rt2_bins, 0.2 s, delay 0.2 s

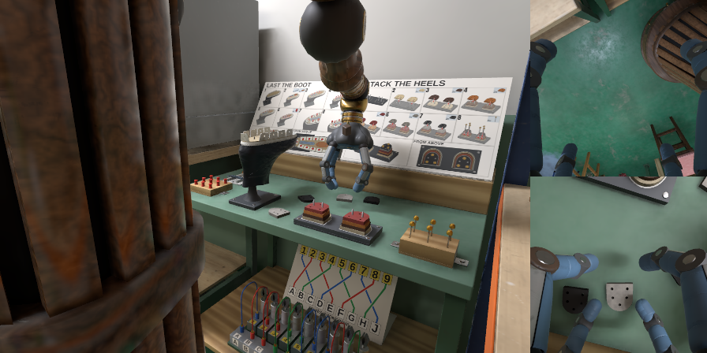R 603 -287 55, -27 2 -96, 72 66 -19, 78, tips 0 -49 179, 49 0 179, 0 49 179, -49 0 179. L 349 353 277, 0 0 -100, 0 -100 0, 195, tips 0 110 179, 110 0 179, 0 -110 179, -110 0 179. Base. Camera -295 -320 321, 92 29 -27, 30 -96 0

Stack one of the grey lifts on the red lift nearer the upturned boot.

0 128 128 125 128 127 129 152 128 128 128 128 128 128 128 128 128 128 128 128 128 128 128 128 128 128 0 128 128 128 128 128 128 128 128 128 128 128 128 128 128 128
